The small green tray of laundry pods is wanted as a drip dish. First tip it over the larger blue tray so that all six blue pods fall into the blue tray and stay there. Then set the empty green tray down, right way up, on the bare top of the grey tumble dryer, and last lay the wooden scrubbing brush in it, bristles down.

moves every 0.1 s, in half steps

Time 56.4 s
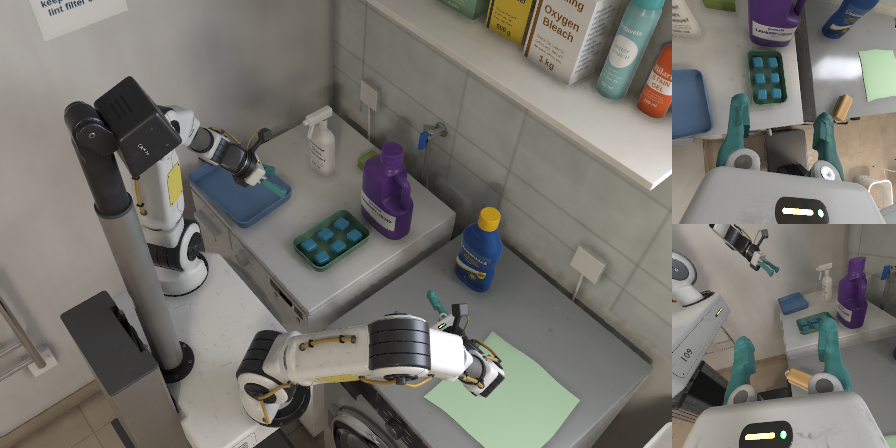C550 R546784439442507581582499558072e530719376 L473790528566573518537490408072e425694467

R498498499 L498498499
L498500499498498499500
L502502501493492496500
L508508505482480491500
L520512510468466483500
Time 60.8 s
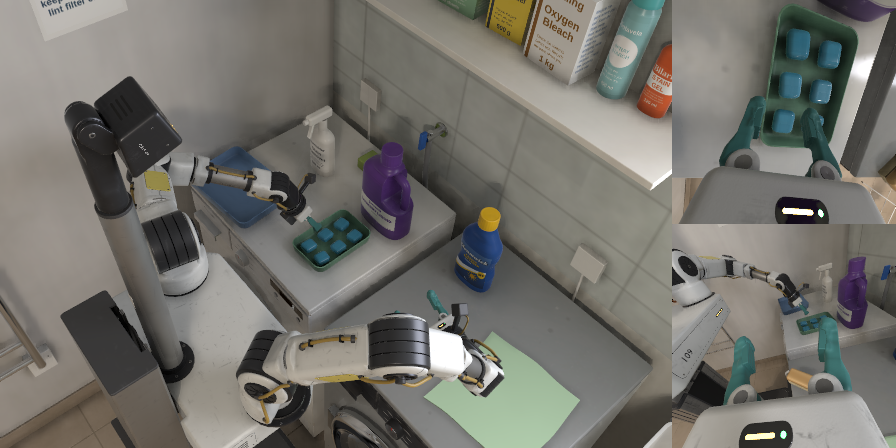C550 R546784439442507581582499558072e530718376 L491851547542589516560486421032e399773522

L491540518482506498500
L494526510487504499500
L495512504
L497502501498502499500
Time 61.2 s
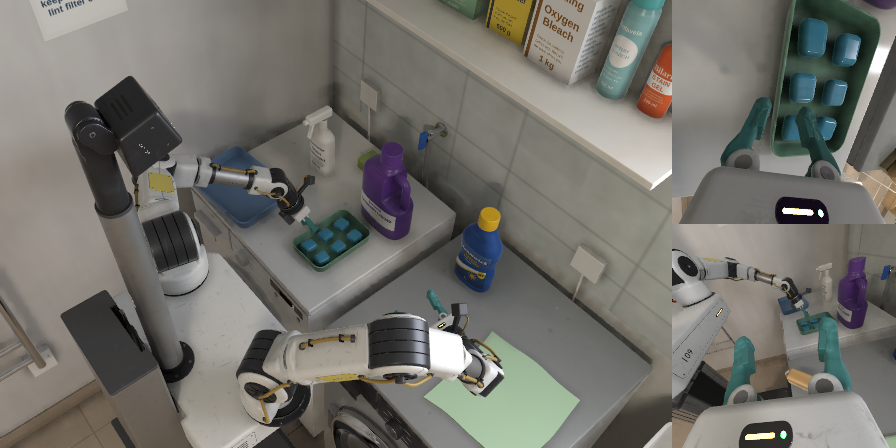C550 R546784439442507581582499558072e530718376 L490857550543590506557478421020e401776522

hold
hold
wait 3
L498506499
L498514499
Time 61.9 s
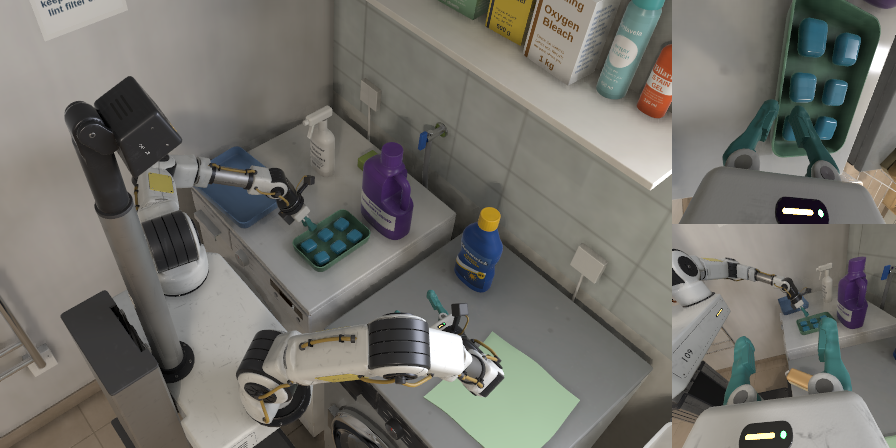C550 R546784439442507581582499558072e530718376 L490858550543590506557478421013e401777522

L498524499
L498530499
L499532497
L498528499
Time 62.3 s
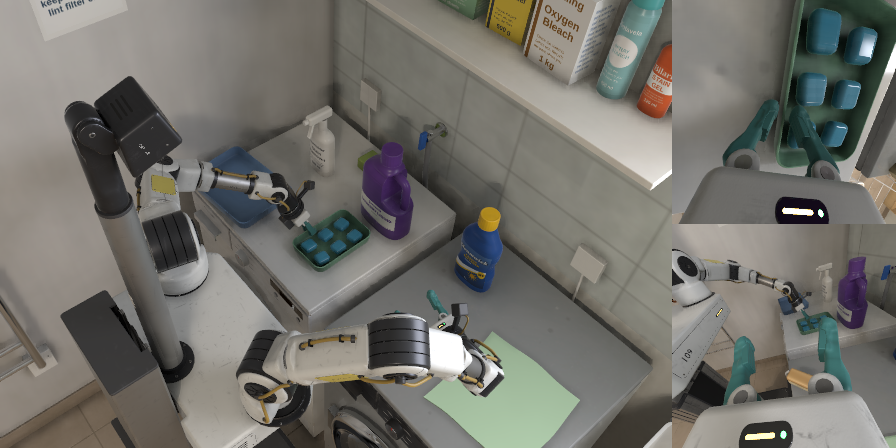C550 R546784439442507581582499558072e530718376 L490863550543590506557478421013e403780522

L498520499
L496514500
L498506499
hold
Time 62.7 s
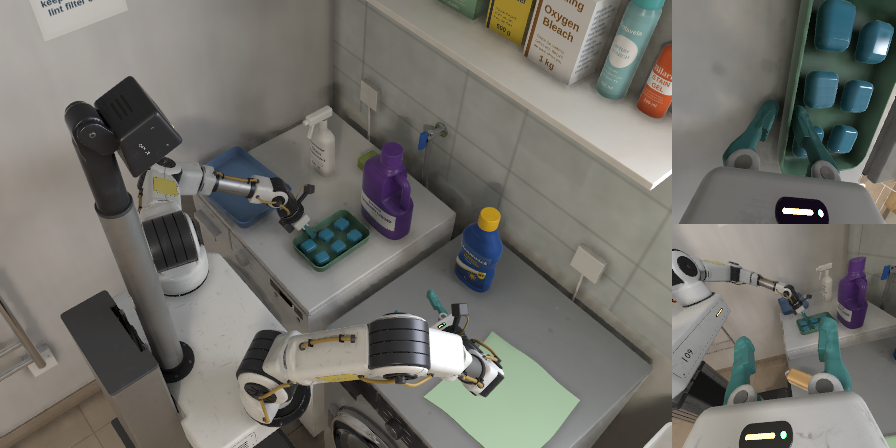C550 R546784439442507581582499558072e530718376 L490866550543590506557478421013e404781522

hold
L498500499500500500487
hold
hold
hold
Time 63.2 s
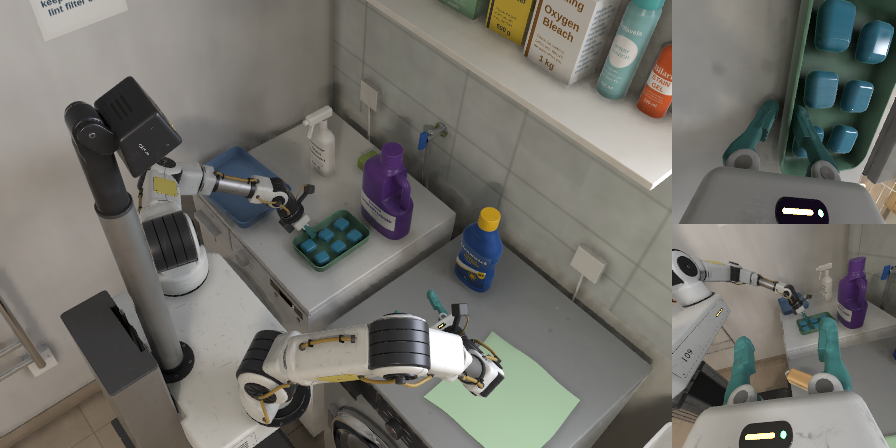C550 R546784439442507581582499558072e530719376 L490867550543590506557478421009e404781522

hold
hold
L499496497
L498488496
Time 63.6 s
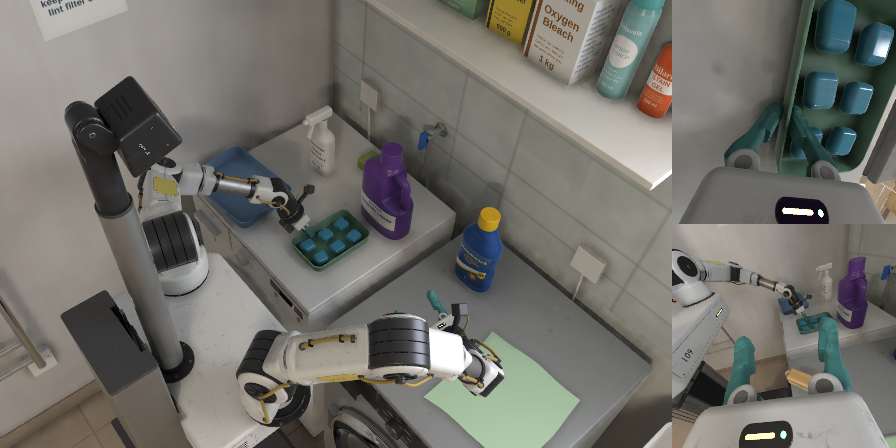C550 R546784439442507581582499558072e530718376 L490867550543590506557478421002e404781522

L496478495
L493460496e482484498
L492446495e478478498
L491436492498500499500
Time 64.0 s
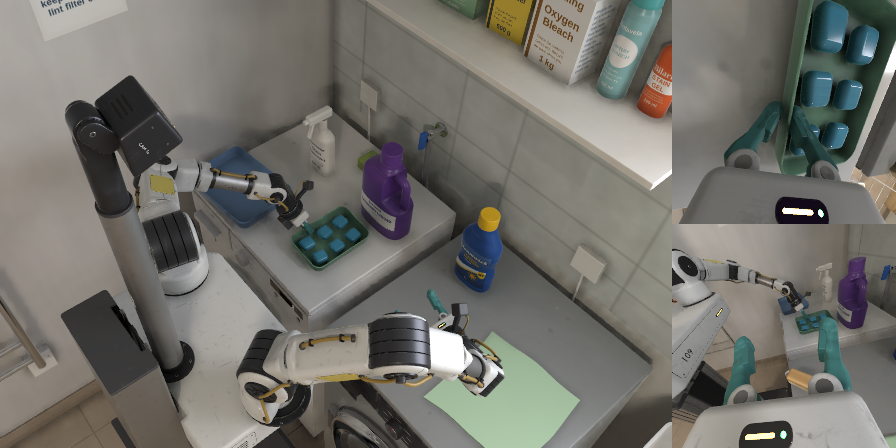C550 R546784439442507581582499558072e530718376 L489861550543590506557478421004e401778522

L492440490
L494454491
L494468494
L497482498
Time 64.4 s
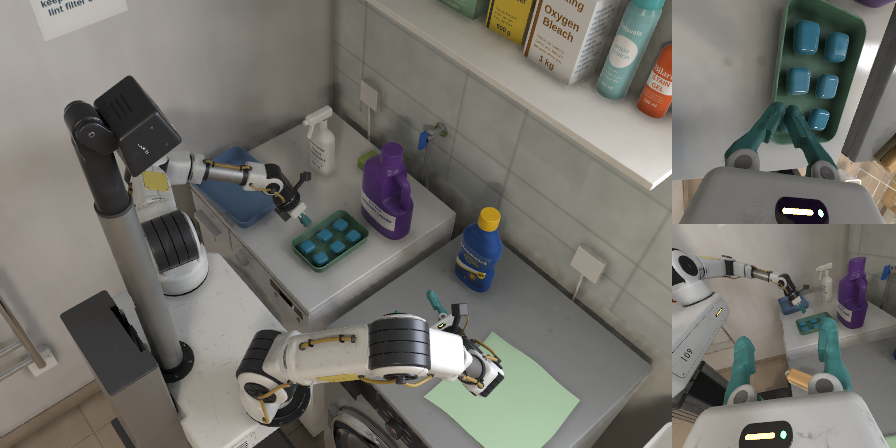C550 R546784439442507581582499558072e530718376 L488851548543590506557478421000e397773522

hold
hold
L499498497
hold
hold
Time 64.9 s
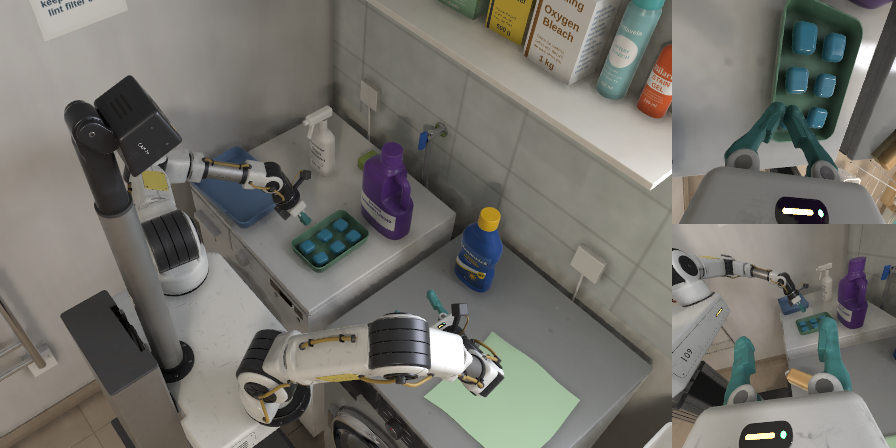C550 R546784439442507581582499558072e530718376 L488850548543590506557478421000e397772522

L500504500500500500513
L502512501
L503524502
L505530503500498500500
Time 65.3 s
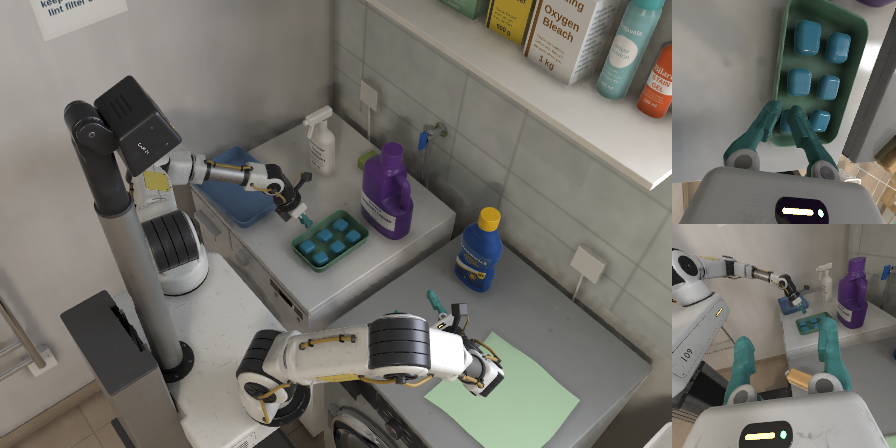C550 R546784439442507581582499558072e530718376 L488854549543590505557477421013e398774522

L503528502
L502520501
hold
L500502500
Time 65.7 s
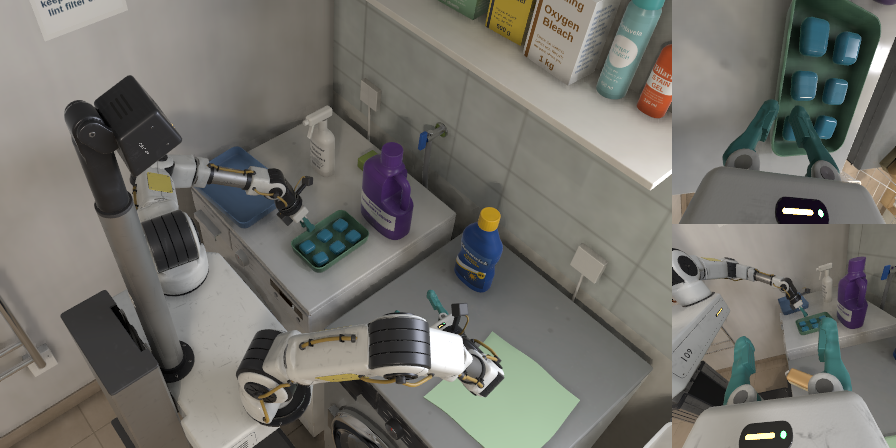C550 R546784439442507581582499558072e530718376 L489857549543590506558477422013e400776522

hold
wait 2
L498504499
L498512499
L498524499
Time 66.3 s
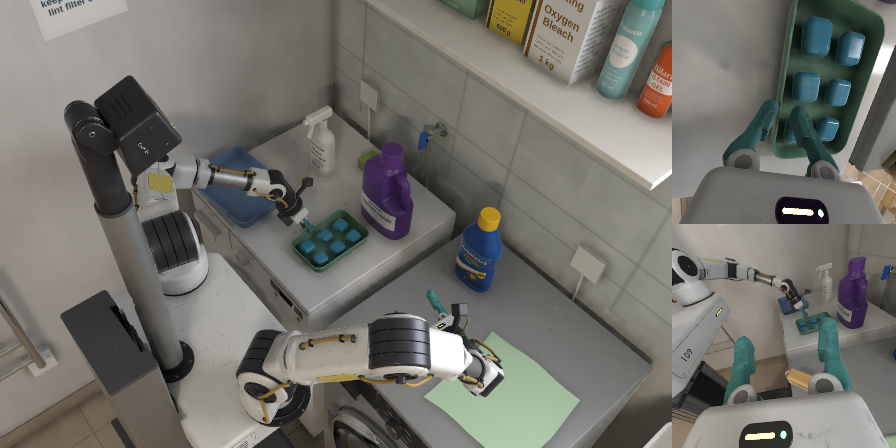C550 R546784439442507581582499558072e530718376 L489859550543590506558477422013e401777522

L498530499
L498532499
L498528499
L497522498
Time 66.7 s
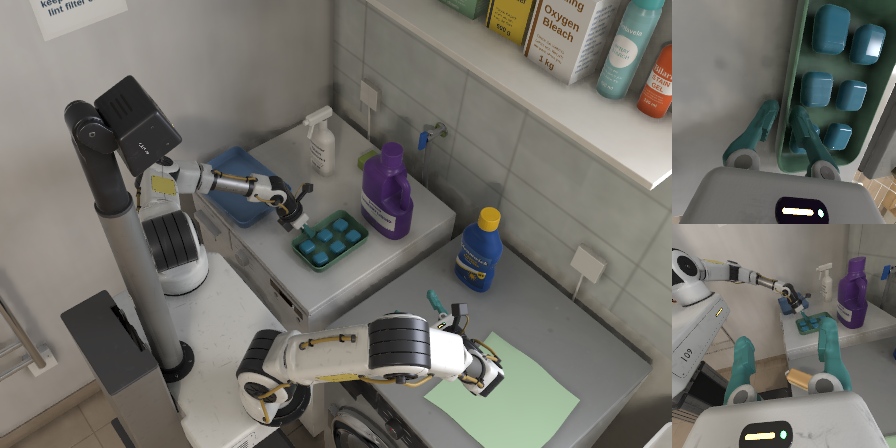C550 R546784439442507581582499558072e530718376 L489865550543590506558477422013e402780522

L497514498
hold
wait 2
L500500500500500500487
hold
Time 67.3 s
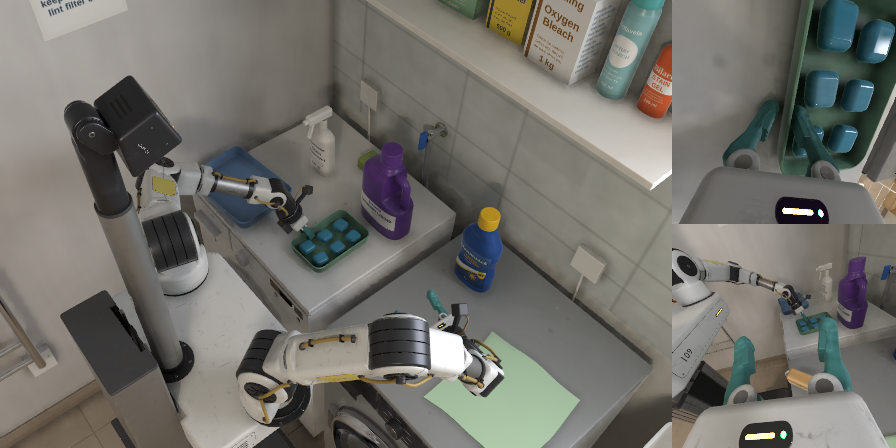C550 R546784439442507581582499558072e530718376 L489866550543590506558478422013e403781522

hold
hold
hold
hold
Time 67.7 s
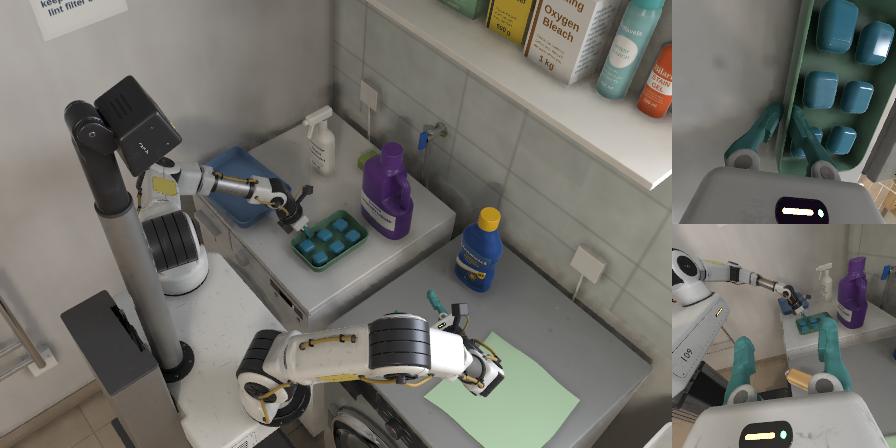C550 R546784439442507581582499558072e530718376 L489867550543590506558477422002e403781522

L498494496
L496484495
L494468494
L492452495
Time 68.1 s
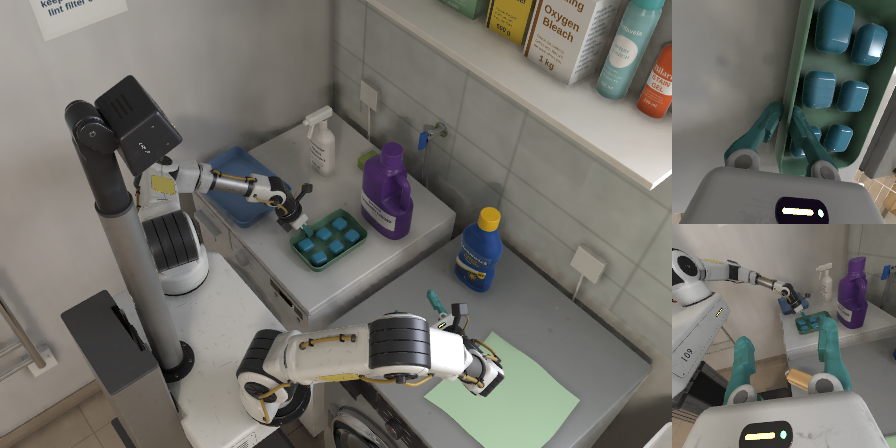C550 R546784439442507581582499558072e530718376 L488863549543590506558478421002e402779522

L491442492e473472497
L491436492e476474497
L492442490
L494456494
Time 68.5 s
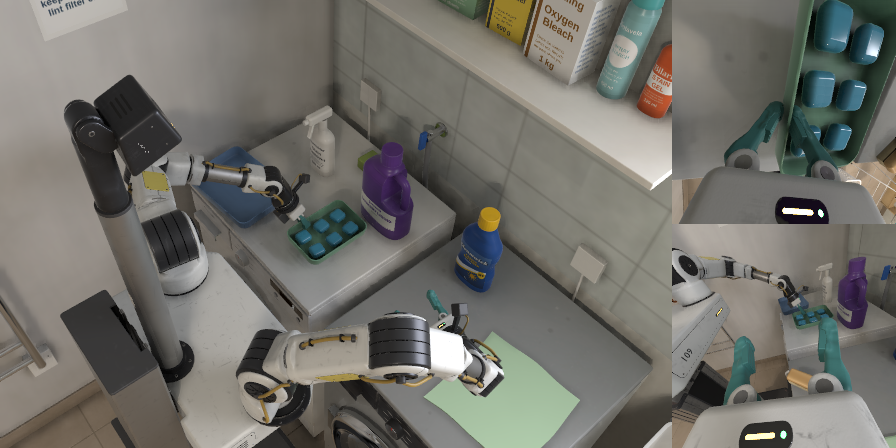C550 R546784439442507581582499558072e530718376 L487853548542590506558478421002e397774521

L496472495
hold
hold
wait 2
R498502503497500501500
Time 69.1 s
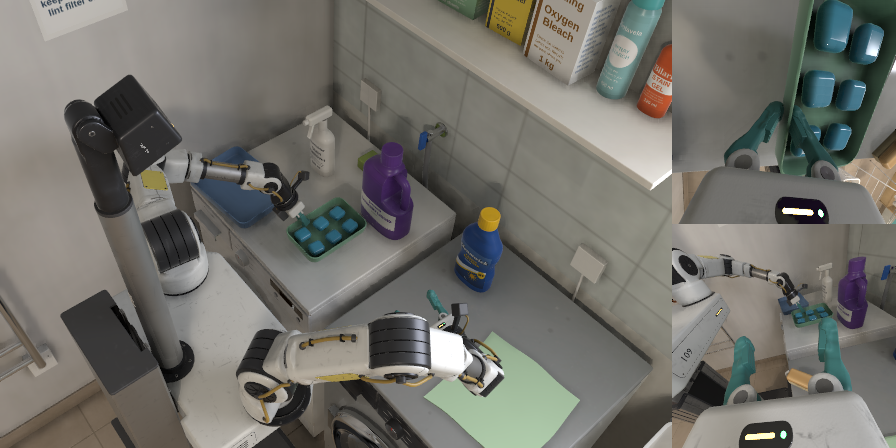C550 R546784439442507581582499558072e530718376 L486850548543590506558478422002e396772521

R499514516490504505500
R499532535476508511500
R497550554463512517500 L498496499499500497500
R495568572451518521500e513508536
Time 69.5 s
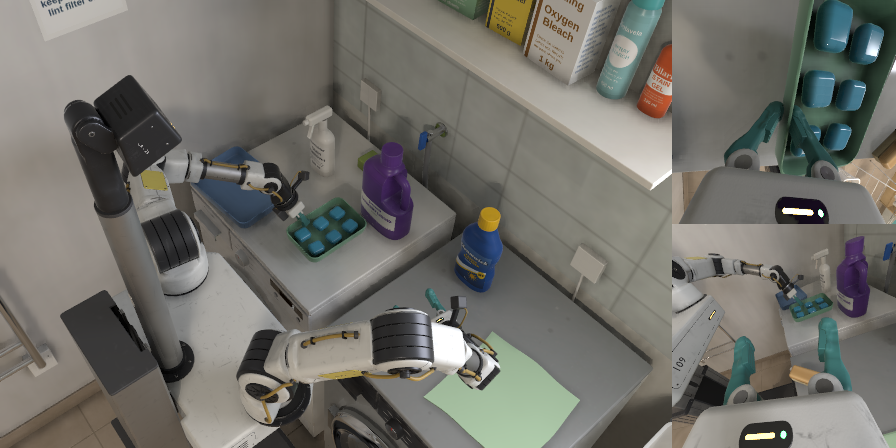C550 R546789445445514582583512554072e532719380 L486850548543590506558478421002e396772521

R491584582439524526500e513510543
R487600589430532529500e513510555
R481612587422542531500e510508567
R475622581414552531500e505508576
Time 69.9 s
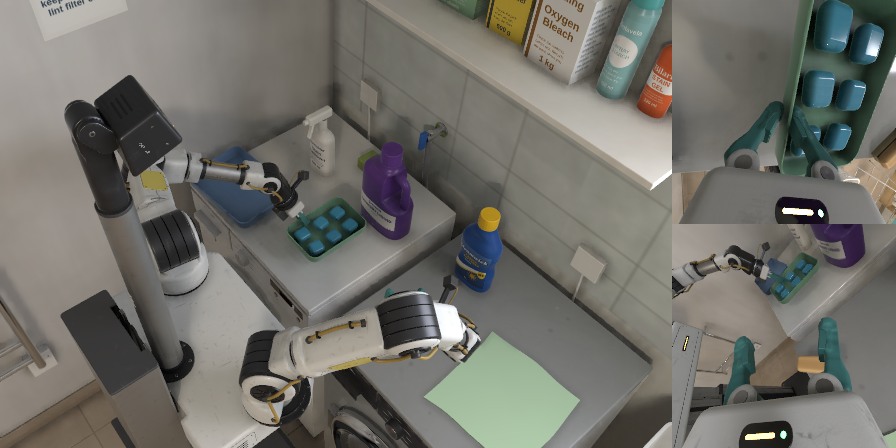C550 R544807462455540580585546525072e535722390 L486850548543590506558477422002e396772521

R469628568411560529500e500510583
R467626550411568522500e494510586
R463620529413574514500e488510587
R464608508420578504500e481510587 L499498497
